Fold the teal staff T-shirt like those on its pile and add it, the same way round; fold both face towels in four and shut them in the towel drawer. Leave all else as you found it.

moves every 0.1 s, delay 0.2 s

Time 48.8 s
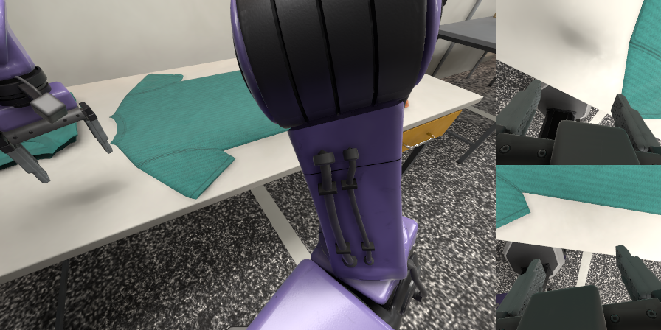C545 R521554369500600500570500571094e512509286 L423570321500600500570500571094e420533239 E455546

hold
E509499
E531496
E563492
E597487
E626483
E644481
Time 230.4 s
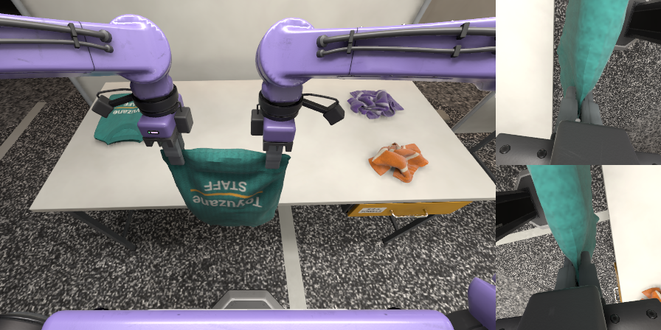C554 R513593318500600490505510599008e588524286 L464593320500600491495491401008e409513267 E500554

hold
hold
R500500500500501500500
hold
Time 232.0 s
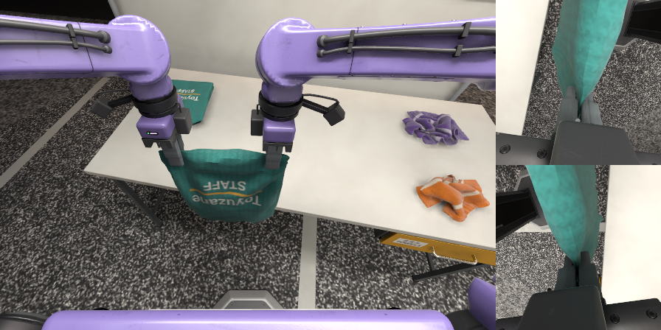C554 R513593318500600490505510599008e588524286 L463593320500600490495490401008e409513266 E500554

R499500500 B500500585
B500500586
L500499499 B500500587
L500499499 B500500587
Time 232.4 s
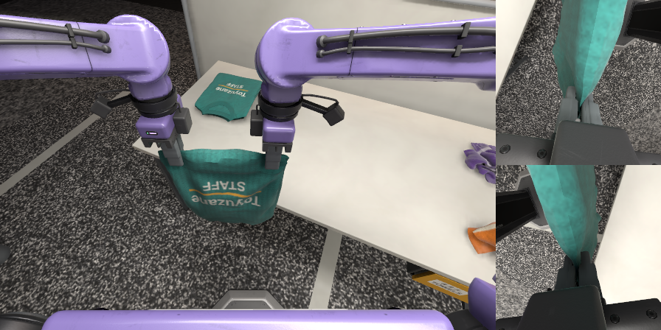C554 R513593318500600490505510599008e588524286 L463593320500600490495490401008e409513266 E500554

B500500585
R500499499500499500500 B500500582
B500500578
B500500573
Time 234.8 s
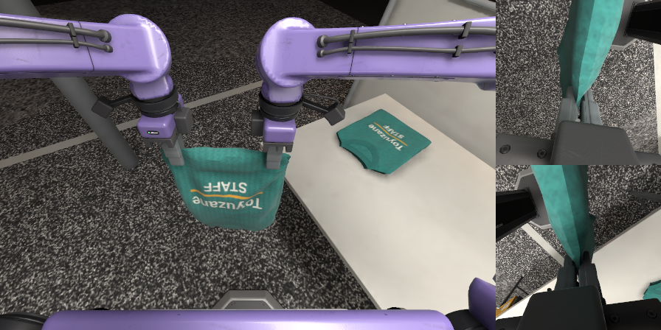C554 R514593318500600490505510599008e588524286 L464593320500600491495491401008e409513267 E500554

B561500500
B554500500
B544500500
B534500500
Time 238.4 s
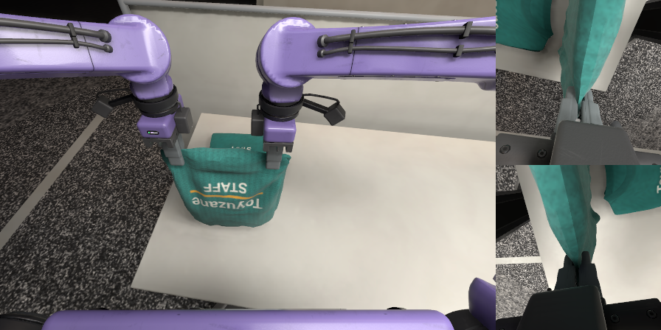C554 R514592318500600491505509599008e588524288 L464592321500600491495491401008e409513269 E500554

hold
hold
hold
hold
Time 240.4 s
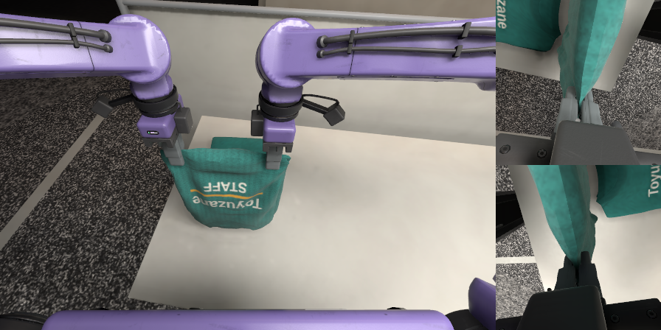C554 R513593318500600490505510599008e588524286 L464593320500600490495490401008e409513267 E500554

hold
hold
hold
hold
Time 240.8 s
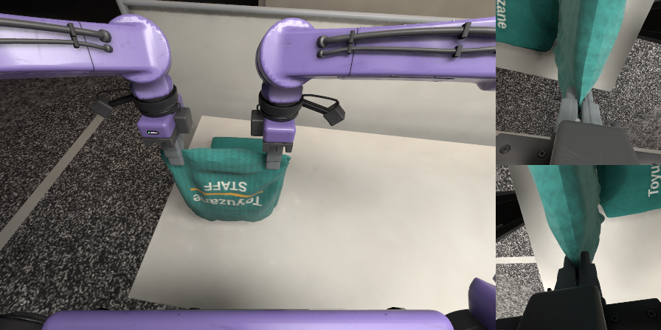C554 R513593318500600490505510599008e588524286 L464593320500600490495490401008e409513267 E500554

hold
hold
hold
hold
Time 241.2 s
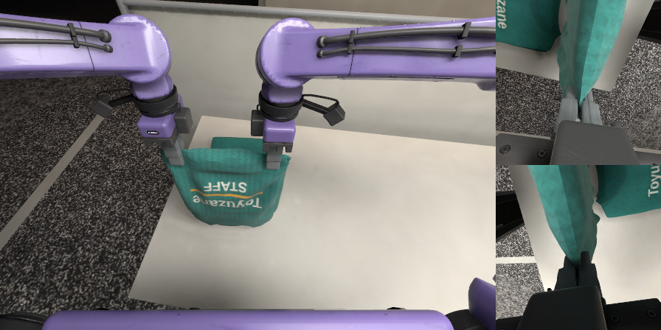C554 R513593318500600490505510599008e588524286 L464593320500600490495490401008e409513267 E500554

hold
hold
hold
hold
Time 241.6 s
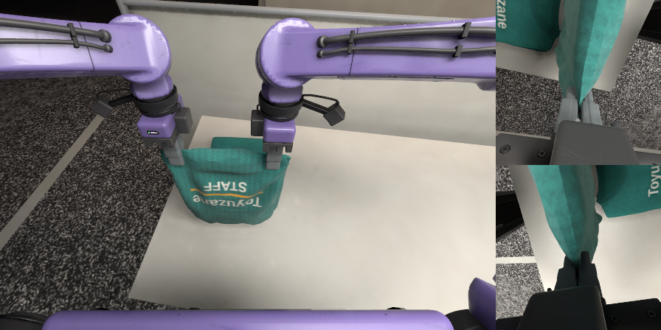C554 R513593318500600490505510599008e588524286 L464593320500600490495490401008e409513267 E500554

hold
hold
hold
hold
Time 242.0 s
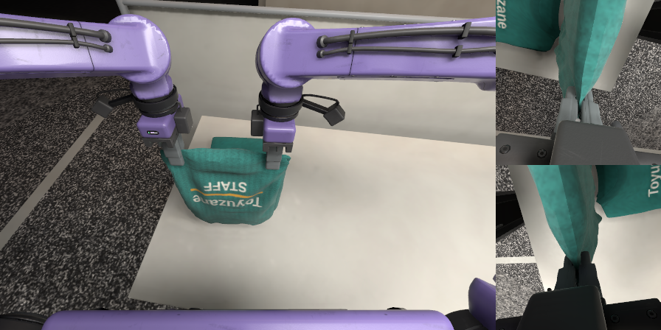C554 R513593318500600490505510599008e588524286 L464593320500600490495490401008e409513267 E500554

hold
R500500499 L500500499
R500500498 L500500498 B502500500
R500500495 L500500495 B504500500
R500500494 L500500494 B506500500
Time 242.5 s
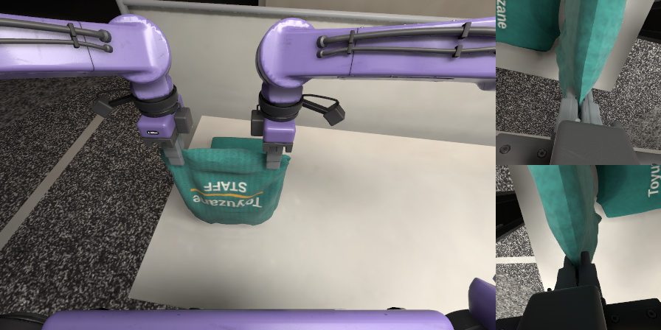C554 R513593318500600490505510599008e588524286 L464593320500600490495490401008e409513267 E500554

R500500492 L500500492 B507500500
R500499489 L500499489 B509500500
R500499486 L500499486 B511500501
R500500484 L500499484 B512500501
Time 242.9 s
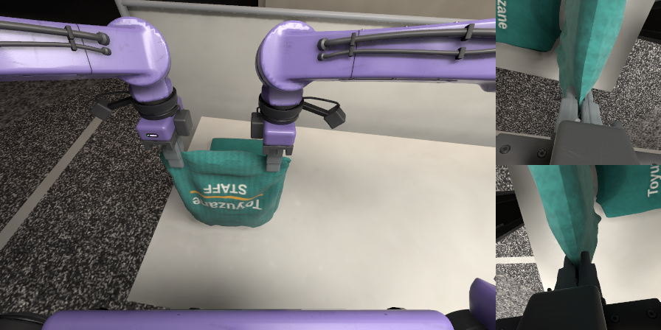C554 R513593316500600490505510599008e588524285 L464593319500600490495490401008e409512266 E500554

R500500483 L499500483 B513500501
R500500482 L500500482 B515500500
R500499480 L500500480 B516500500
R500500479 L501500479 B516500500
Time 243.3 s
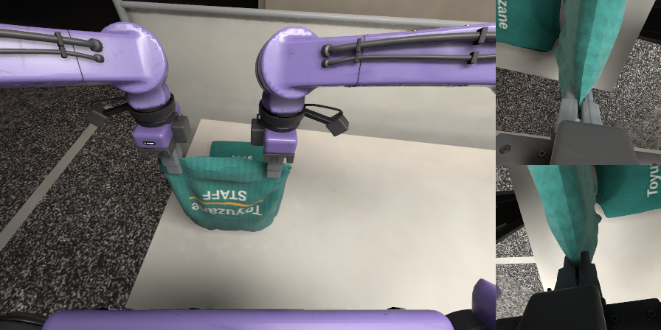C554 R513593311500600490505510599008e589523284 L464593314500600491495491401008e407512263 E500554

R501500478 L500500478 B517500500
R500500477e506498494 L500499476 B517500500
R501500477 L500499477 B517500500
R500500477 L500500477e488504490 B517500501
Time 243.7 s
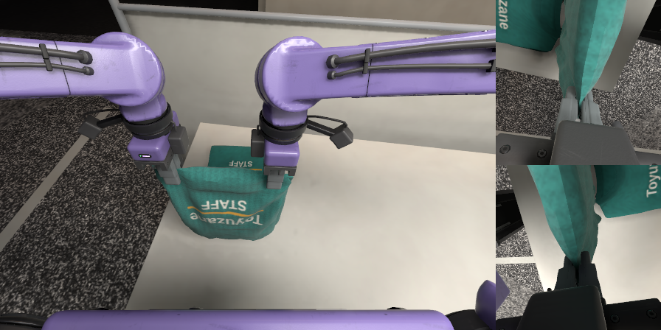C554 R513593305500600490505510599008e590521281 L464593308500600491495491401008e406511258 E500554

R500499477 L500500477e484508493 B517500500
R500500478 L500500478e481511496 B517500500
R500500479 L500500479e482511497 B516500500
R500500480 L500500480e483511498 B515500500
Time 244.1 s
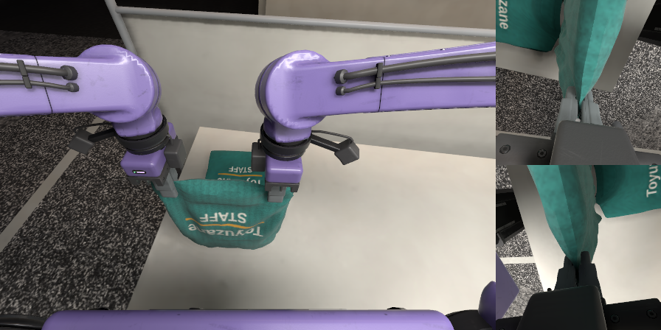C554 R513593298500600491505509599008e592520279 L464593301500600491495491401008e402512255 E500554

R500499481 L500500481e485510498 B513500500
R500499482 L500499482e487509498 B512500500
R500500483 L500499484e489508498 B511500500
R500500486 L500499486e491507498 B510500500
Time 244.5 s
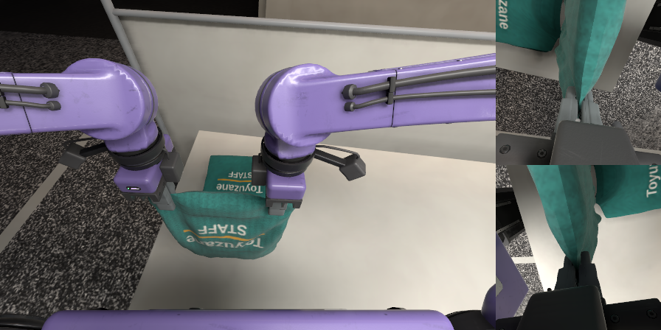C554 R513593291500600490505510599008e593519277 L464593294500600490495490401008e396516254 E500554

R500500489 L500500489e492506499 B508500499
R501499491 L500500491e494504499 B506500499
R501499493 L500500493e496503500
B502500500
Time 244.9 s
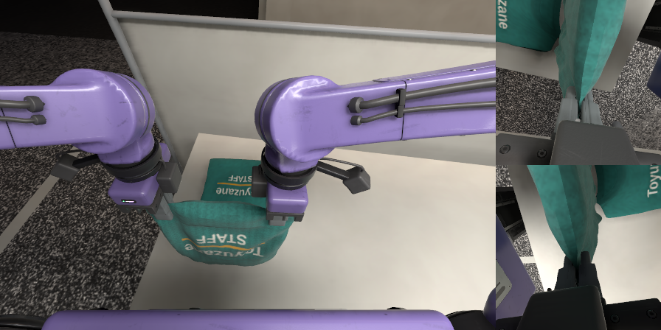C554 R513593287500600490505510599008e593518275 L464593290500600490495490401008e394517253 E500554

hold
hold
hold
hold
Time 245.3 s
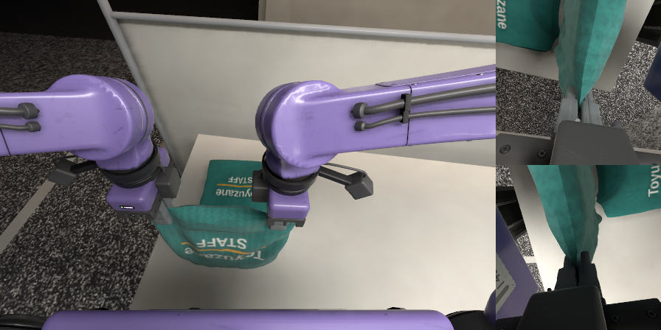C554 R514593286500600490505510599008e594518275 L464593288500600490495490401008e393518253 E500554

hold
hold
hold
hold
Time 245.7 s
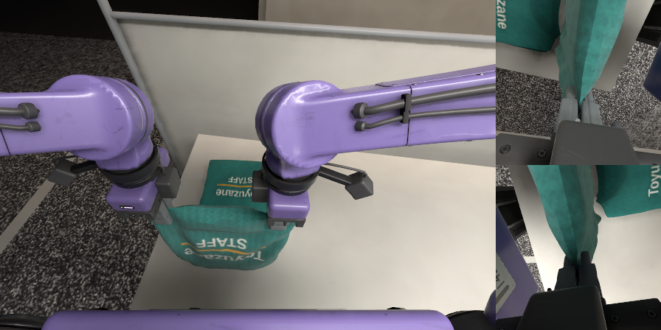C554 R514593286500600490505510599008e594518275 L464593288500600490495490401008e393518253 E500554

R500499500e500503498 L500499500e499504499
Re501506497 Le498509499
Re501510494 Le496516499
Re502514493 Le496521499
Re502517491 Le496525498
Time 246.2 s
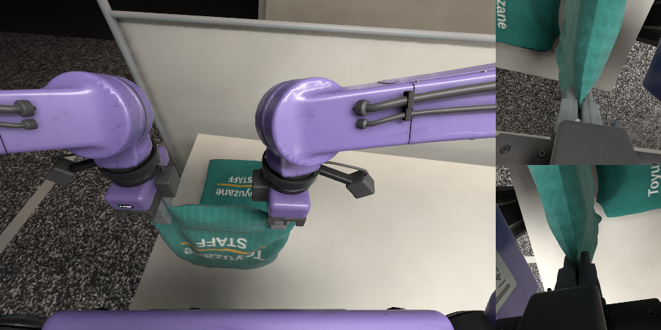C554 R514591286500600490505510599008e594518274 L464592288500600490495490401008e393518253 E500554

Re502520491 L500499500e496528498
R500499500e501522490 Le497529498
Re501522490 Le498529499
Re500522491 Le499528499
